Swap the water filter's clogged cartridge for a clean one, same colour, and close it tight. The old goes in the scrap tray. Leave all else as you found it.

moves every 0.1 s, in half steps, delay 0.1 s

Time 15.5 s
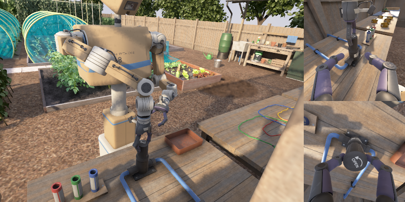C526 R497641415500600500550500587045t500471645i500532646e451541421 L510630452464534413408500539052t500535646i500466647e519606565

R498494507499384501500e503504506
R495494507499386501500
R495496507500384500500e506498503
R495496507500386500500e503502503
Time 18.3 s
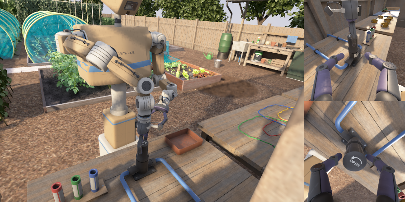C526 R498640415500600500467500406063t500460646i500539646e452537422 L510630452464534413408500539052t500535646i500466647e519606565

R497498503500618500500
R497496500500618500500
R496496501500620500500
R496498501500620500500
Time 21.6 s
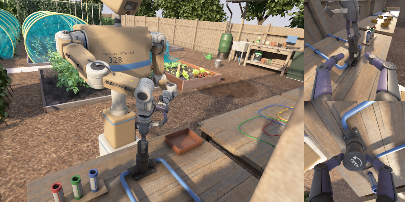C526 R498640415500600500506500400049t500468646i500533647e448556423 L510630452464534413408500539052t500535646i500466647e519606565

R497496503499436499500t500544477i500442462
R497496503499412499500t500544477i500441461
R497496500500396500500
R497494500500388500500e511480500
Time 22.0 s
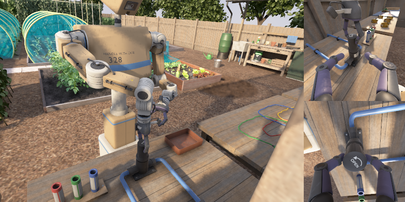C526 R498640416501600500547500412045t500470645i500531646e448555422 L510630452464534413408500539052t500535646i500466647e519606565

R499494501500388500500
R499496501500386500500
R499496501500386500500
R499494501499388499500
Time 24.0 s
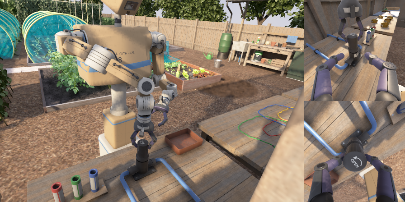C526 R498640415500600500400500502045t500470645i500531646e451540421 L510630452464534413408500539052t500535646i500466647e519606566

R496496504500388500500e503504503
R496496501500388500500e500506503
R496494501499390499500e501502499
R496494501499388499500
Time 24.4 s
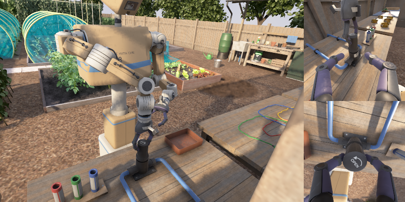C526 R498640415500600500432500426045t500470645i500531646e452539422 L510630452464534413408500539052t500535646i500466647e519606566

R496496501500388500500t500534486i500450475
R496496501500400500500t500512497i500481496
R497494500500418500500t500499500i500501500
R497496500500454500500t500497500i500503500
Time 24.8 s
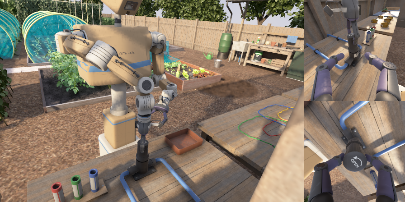C526 R498640416500600500506500400045t500470645i500532646e452536422 L510630452464534413408500539052t500535646i500466647e519606565

Rt500496500i500504500
R496496501500498500500t500493500i500507500
Rt500492500i500505500
Rt500495500
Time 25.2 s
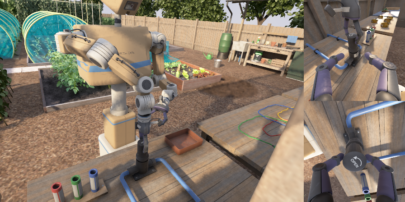C526 R498639416500600500527500404055t500465645i500536647e453535423 L510630452464534413408500539052t500535646i500466647e519606565

R496498501500506500500i500501500
R497498500500538500500t500501501
R499498501500574500500
R497498503500600500500
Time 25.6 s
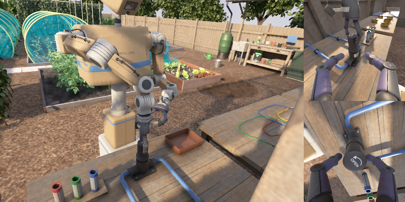C526 R498639415500600500516500401063t500460646i500539647e453535423 L510630452464534413408500539052t500535646i500466647e519606565

R496498501500608500500
R496498501499612499500
R496498501499614499500
R497496503501612499500
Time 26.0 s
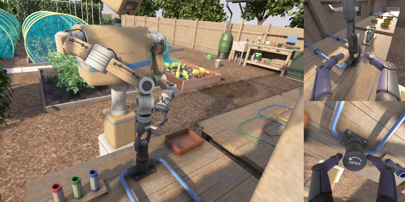C526 R498639415500600500440500420062t500461646i500539647e451540421 L510630452464534413408500539052t500535646i500466647e519606565

R497496500500614500500
R496498501500612500500
R497498503500614500500
R496498501500614500500
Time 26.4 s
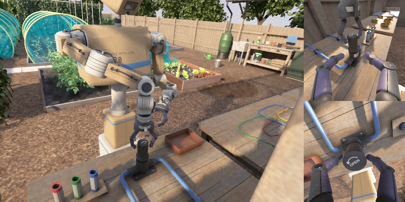C526 R498639416500600500400500492062t500461646i500539647e450545421 L510630452464534413408500539052t500535646i500466647e519606565

R497498503500612500500
R496498501500614500500e504504504
R496496501500612500500e506496503
R497496503500616500500e503496503
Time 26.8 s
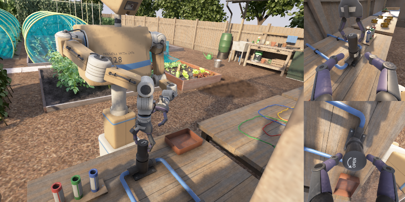C526 R498640415500600500429500570062t500461646i500539647e449548421 L510630452464534413408500539052t500535646i500466647e519606565

R497496503500616500500
R496496501500614500500e503502503
R494498500500612500500e503496503
R497498500499612499500e501494501
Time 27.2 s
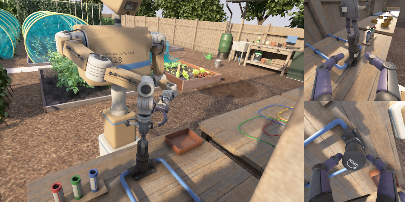C526 R498639416500600500508500600062t500461646i500539647e449548421 L510630452464534413408500539052t500535646i500466647e519606565

R497498503500614500500
R497496503500616500500e503502506
R496496501500614500500e500496503
R496496501500614500500
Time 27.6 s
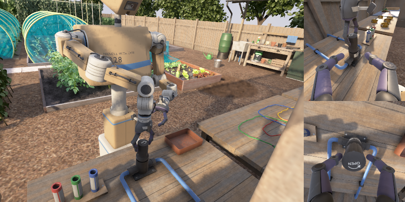C526 R498639416500600500580500560062t500461646i500539647e449548421 L510630452464534413408500539052t500535646i500466647e519606565

R497498503501612499500e501502501
R496498501499614499500e500494500
R496496501499614499500
R497496503500616500500e503504506
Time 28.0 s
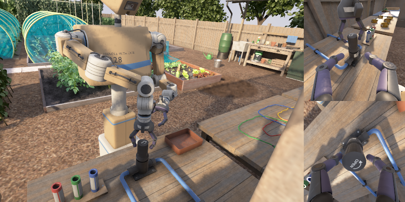C526 R498639416500600500598500479062t500461646i500539647e449548421 L510630452464534413408500539052t500535646i500466647e519606565

R496498501500612500500
R497498500500600500500
R496498501501580499500t500505500i500495500
R496498501499552499500
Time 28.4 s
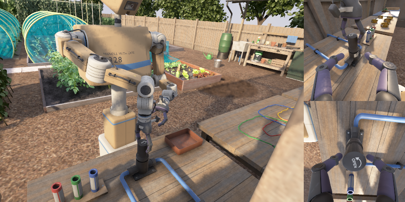C526 R498639415500600500550500414062t500461646i500539647e449550421 L510630452464534413408500539052t500535646i500466647e519606565

R496498501500526500500t500505500i500495500
R497496503500510500500t500506500i500495500
Rt500506500i500495500
Rt500506500i500495500
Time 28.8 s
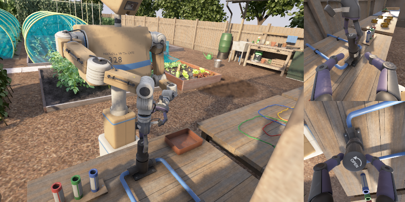C526 R498639416500600500527500404051t500466647i500534647e449551421 L510630452464534413408500539052t500535646i500466647e519606565

Rt500509497i500487497
R497498500500494500500t500526490i500462485
R497498500500466500500t500541479i500444467
R496496501500434500500t500544476i500441462
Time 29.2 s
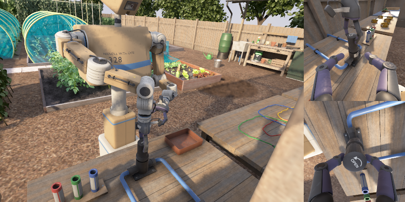C526 R498640416500600500531500405046t500469646i500532646e449551422 L510630452464534413408500539052t500535646i500466647e519606565

R496496501499408499500t500544476i500441462e503480494
R497494500499394499500
R497494500500386500500t500543477
R499494499500386500500
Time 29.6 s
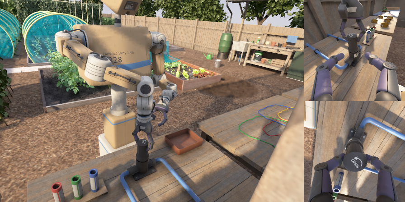C526 R497640416500600500585500448045t500471645i500532646e449548421 L510630452464534413408500539052t500535646i500466647e519606565

R500494500500384500500
R500494500500382500500
R500494500500384500500e511472506
R501494501500384500500
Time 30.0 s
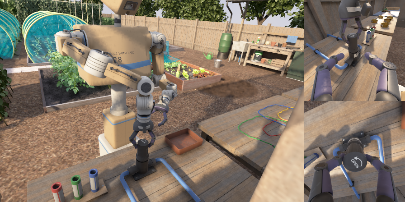C526 R497640415500600500595500530045t500471645i500532646e450544421 L510630452464534413408500539052t500535646i500466647e519606565

R500494503500384500500
R500494503500382500500e508488506
R501494504500384500500e505498506
R501494504499386499500e504500502
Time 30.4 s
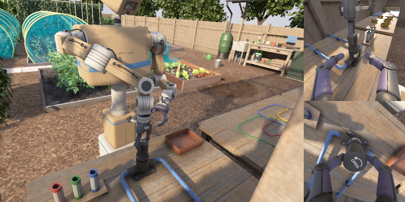C526 R497639415500600500538500592045t500471645i500532646e451539421 L510630452464534413408500539052t500535646i500466647e519606565

R500494506499384499500e501498501
R500494506500382500500e503498506
R500494506500386500500e501502504
R498494507500384500500e501500504
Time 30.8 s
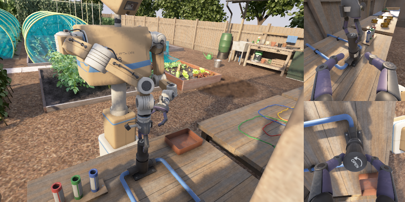C526 R498639415500600500454500589045t500471645i500532646e451539421 L510630452464534413408500539052t500535646i500466647e519606565

R497494506500384500500e503504503
R497494506500382500500
R497494506499384499500e503500500
R497494506499384499500e503502500
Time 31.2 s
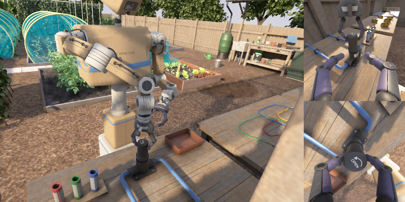C526 R498639415500600500403500523045t500471645i500532646e451539421 L510630452464534413408500539052t500535646i500466647e518606566

R496494504500384500500e504504502
R496494504500384500500e501504501
R494494503500384500500e501498501
R494494503500384500500e503494503
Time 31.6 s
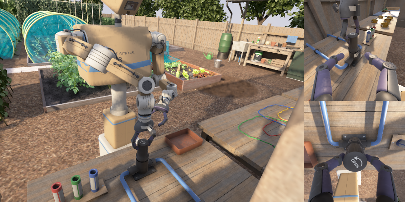C526 R498639415500600500419500441045t500471645i500532646e451539421 L510630452464534413408500539052t500535646i500466647e518606566

R494492503500384500500
R496490501500388500500
R496488501500400500500
R496486501500418500500
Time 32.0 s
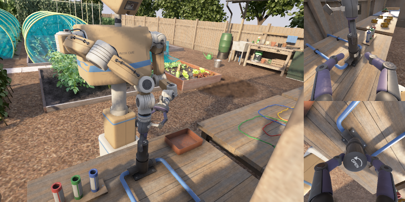C526 R498639416500600500490500400045t500471645i500532646e452536422 L510630452464534413408500539052t500535646i500466647e518606565

R496486498500452500500
hold
hold
R497498503
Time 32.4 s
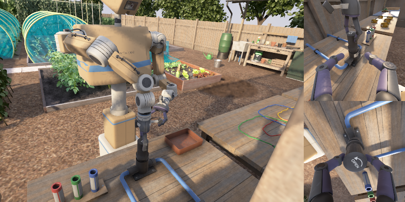C526 R498637415500600500520500402045t500471645i500532646e453532423 L510630452464534413408500539052t500535646i500466647e518606565

R497492503
R497468503500506500500
R496440501501512499500
R493410501500520500500
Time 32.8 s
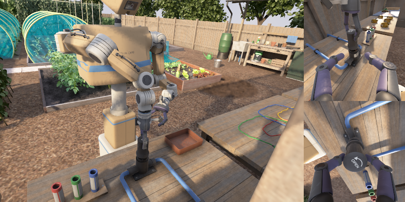C526 R498633416500600500517500401045t500471645i500532646e453530423 L510630452464534413408500539052t500535646i500466647e519606565

R483396502500526500500
R446420506500528500500
R406464511501530501500 L497498500501500499500
R388508511501530501500
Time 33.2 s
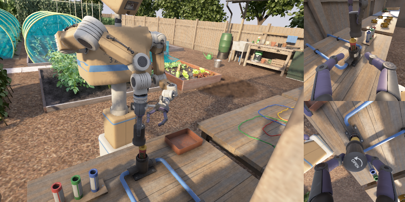C526 R490616416501600499498499400045t500471645i500532646e445516418 L510630452464534413408500539052t500535646i500466647e519606565

R388542509501530501500
R399566509500528500500e437550452
R410582512500526500500e439586455
R423594511501526501500e449600466
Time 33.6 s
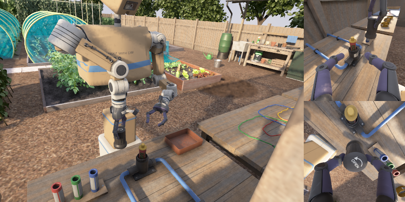C526 R468627418501600499477500403044t500471645i500532646e429519407 L510630452464535413408500539052t500535646i500466647e519606565

R436600508501524501500e457604480
R457606504500514500500e473600495
R473608503 L498498504
R487588504
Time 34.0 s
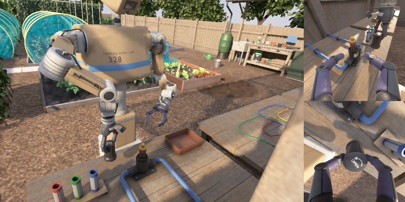C526 R456650419500600501463500407045t500471645i500532646e420541402 L510630452464535413408500539052t500535646i500466647e519606565

R497562503
R500538503
R500516503t500534485i500451475
R500506503t500512497i500481496 L499498501
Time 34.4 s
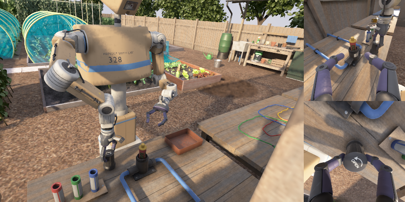C526 R455663419500600500464500407045t500471645i500532646e421552404 L510630452464535413408500539052t500535646i500466647e519606565

R501502501t500499500i500501500
Rt500497500i500503500
R499500501t500496500i500504500
Rt500490500i500508500
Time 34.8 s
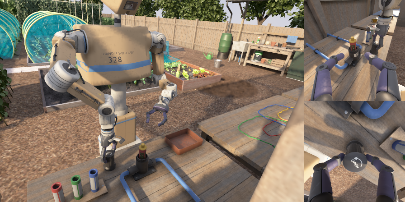C526 R455663419500600500464500407051t500468645i500535646e421553404 L510630452464534413408500539052t500535646i500466647e519606565

hold
Rt500494501i500504501
hold
R501496501i500499500
Ri500499500
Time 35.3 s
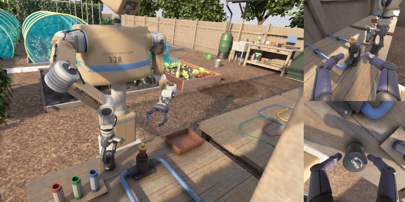C526 R455664419500600500464500407066t500459646i500541647e421554404 L510630452464535413408500539052t500535646i500466647e519606565

hold
hold
R500468503500502500500 L492510483
R500436503500504500500 L486522461
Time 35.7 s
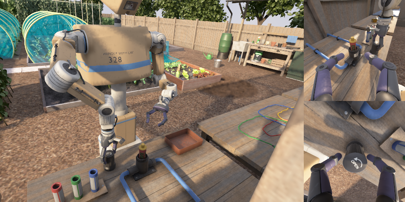C526 R455663419500600500463500407065t500459646i500540647e421553404 L510630451464535413408500539052t500535646i500466647e519606565

R500408500500506500500 L484528447
R506392500500510500500t500506500i500494500 L482530443
R531392498500520500500t500512500i500488500 L482530443
R561402495501528501500t500512500i500488500 L482532446
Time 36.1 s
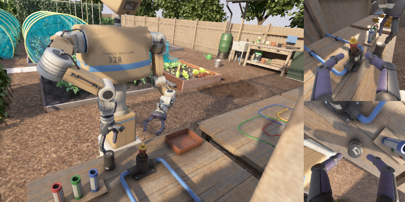C526 R457643419501600500457500410060t500462646i500538647e418541401 L506637439464534413408500539052t500535646i500466647e517607555

R588424495500536503500t500511500i500488500 L482528448500500500500
R606442494500542503500t500511497i500484496 L482526448
R615462494500544500500t500504500i500496500 L483520453
R616476493500542500500t500513496i500482494 L480518455
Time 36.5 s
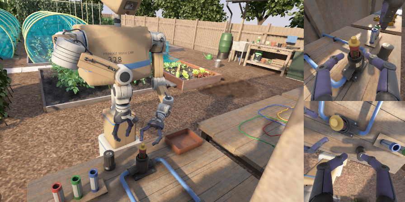C526 R477628417500600500434500425029t500477645i500522645e429532405 L502644427463534413408500539052t500535646i500466647e516605542

R596500495500536500500t500498501i500503502 L480514461
R577522497499528499500 L483512464t500495500i500505500
R543540499497516497500i500509503 L487508474
R513548499t500503501i500497501 L489502485i500505500
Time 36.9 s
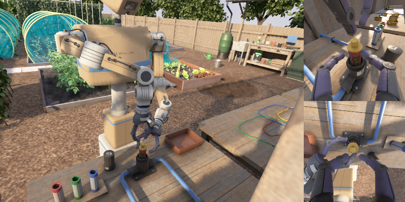C526 R497630416500600501417500444028t500477645i500521646e447535417 L499647418463534413408500539048t500533646i500468647e516602531

R499540499t500504500i500495500 L495500494t500496500i500505500
R497522500t500505500i500495500 Lt500496500i500505500
R497510503t500505500i500495500 Lt500496500i500505500
R497502503i500495500 Lt500496500i500505500
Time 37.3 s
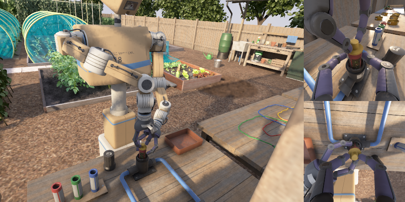C526 R498637415500600500417500444021t500481646i500518647e450541420 L498648417464534413408500539037t500527646i500474647e516601528

Rt500505500i500495500 Lt500496500i500505500
Rt500501500i500499500 Lt500496500i500505500
Rt500516493i500476489 Lt500501500i500502500
Rt500531482i500457470 Lt500484495i500523491
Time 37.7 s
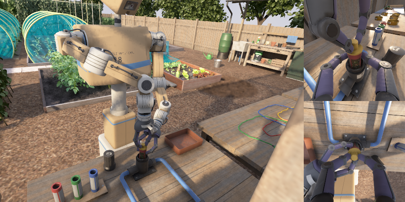C526 R498638415501600500417501444016t500484646i500516647e450542420 L498648417464534413408500539031t500525646i500477647e516601528

Rt500540471i500447452 L497494503t500468485i500544474
Ri500449454 Lt500458474i500554457
Ri500448454 L498494504t500460475
R496498501t500538473 Lt500460475i500555456
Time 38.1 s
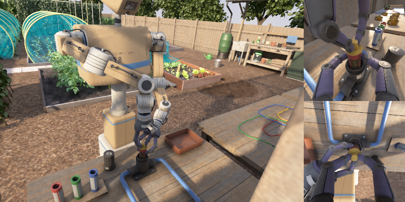C526 R498638416501600500417501444010t500486645i500513646e450542420 L498648417464534413408500539025t500521645i500479646e515601528

hold
hold
R496484501
R497468503
R497450503
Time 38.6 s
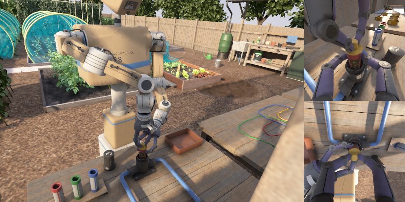C526 R498637415501600500417500444010t500487644i500513646e449541420 L498647416464534413408500539025t500521645i500479646e515601528

R490436498 L500494503
R462440486501502501500 L499468501
R428454469 L497438503
R401480455500502500500 L497416503
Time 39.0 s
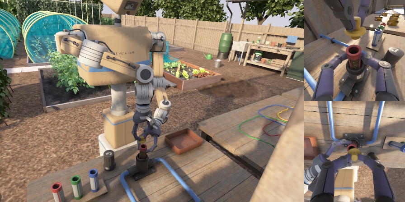C526 R495625414501600500417500445010t500487644i500513646e445533415 L498645417463534413408500539025t500521644i500479646e515602530

R386506448500504500500 L503408506
R385516446501506501500 L527432529500494500500
R387516446 L555464556500488500500
R389514448501504501500e403498472 L575494575499486501500
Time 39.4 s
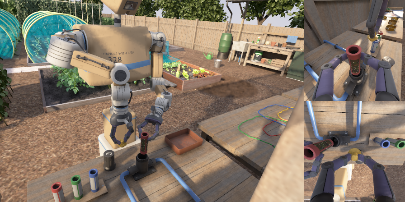C526 R471625402501600500415501447010t500487644i500513646e423531402 L501628419465535413407500537025t500521644i500479646e513604536

R390514449500504500500 L586514584499484501500e523512577
R386516448499504501500 L590522588499482501500
R385516446500504503500 L590522588499482501500
R386514445500504500500 L589520587497482500500
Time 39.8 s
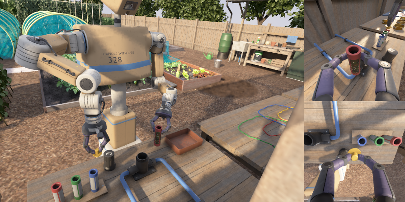C526 R447629390501600500414501450010t500487644i500513646e401532398 L518630436476535409403500526025t500520644i500479646e517607553

R392516448500504500500 L586522584499482499500
R400514454499504501500 L589522584500482500500
R418510462499504501500 L589522584500482500500
R443506474 L590524585500482500500
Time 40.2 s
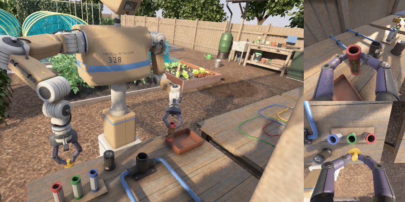C526 R423633378501600500412501452010t500487644i500513646e383533399 L538635455488534407401500512025t500520644i500479646e520605569

R468502486499502501500 L586522584500482500500
R483498494 L571516571499486499500
R490498498 L553512552499490499500
L531508531500492500500
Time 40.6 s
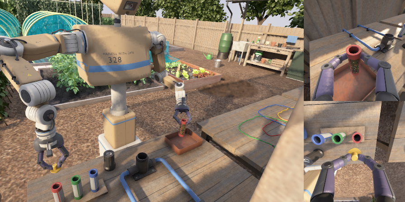C526 R414634374500600500411500454010t500487644i500513646e378534400 L556640472500534406400500500025t500520644i500479646e523602580

L518502519
L507500510500498500500
hold
hold
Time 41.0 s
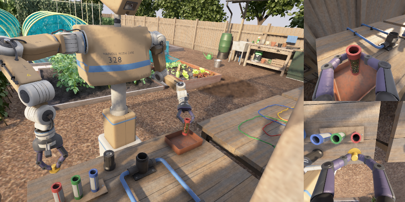C526 R414634373500600500411500454010t500487644i500513646e378534401 L561641476503534406400500497025t500520644i500479646e523601582

hold
Lt500462477i500556455
hold
R503496503
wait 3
